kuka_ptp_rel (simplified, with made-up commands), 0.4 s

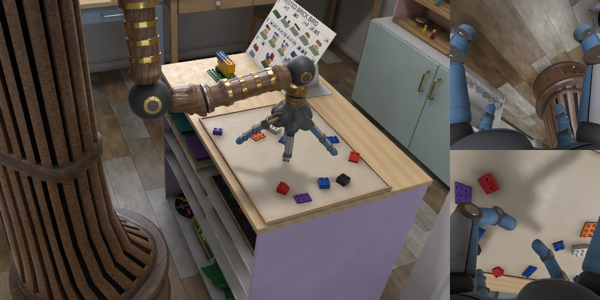R joints -20 -14 68 106 14 -101 -65, 294 -604 865, 0 1 -100, 93 36 1, 44, tips 0 -32 163, 146 0 157, 0 31 163, -146 0 158. L joints -32 24 105 68 -26 -64 85, 429 492 641, 0 0 -100, 85 -53 0, 195, tips 0 110 179, 110 0 179, 0 -110 179, -110 0 179. Torso joints 572. Base. Camera -848 -930 1787, 71 33 -62, 46 -89 5

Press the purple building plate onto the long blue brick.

R: PTP_REL {A1 -9.76, A2 -3.10, A3 17.25, A4 -7.31, A5 4.05, A6 3.38, A7 -15.06}
R: GRIP(43.3)
L: PTP_REL {A1 0.09, A2 -0.01, A3 -0.06, A4 -0.10, A5 -0.01, A6 0.06, A7 0.01}
